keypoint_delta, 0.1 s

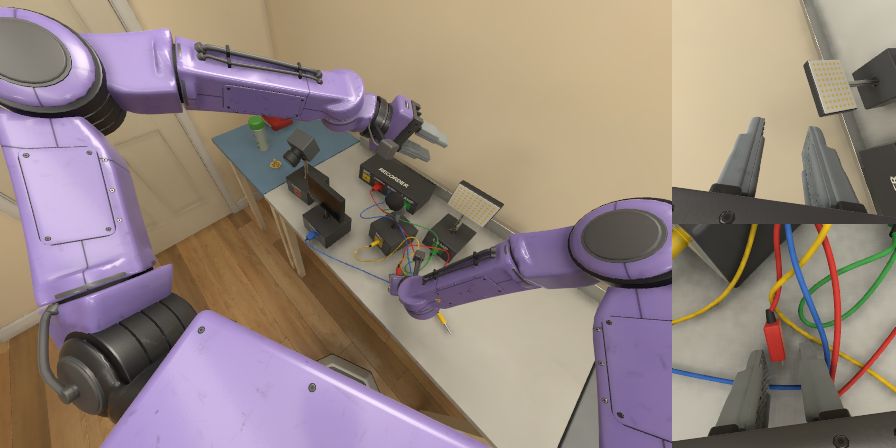R 200 689 283, 7 83 55, 99 -1 -11, 28. L 194 288 398, 90 44 3, -44 89 14, 34. Base. Camera 709, 0 81 58, 100 0 0

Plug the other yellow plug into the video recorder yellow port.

R498499505496505495505504493 L500500500 B500500500
